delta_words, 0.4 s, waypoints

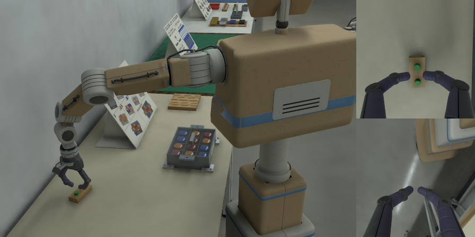R 531 837 1535, -1 100 0, -99 -1 -11, 8, tips 0 -13 146, 0 12 146. L -403 886 1183, 1 100 0, -91 1 41, 23, tips 0 22 129, 0 -18 129. Base. Camera 933, -2 46 89, 100 4 0

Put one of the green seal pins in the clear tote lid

R right 0 tipaway 0 open 1i500500500 L left 6 down 1 near 3 tipaway 0 open 3t500500501i500496501 B500500500
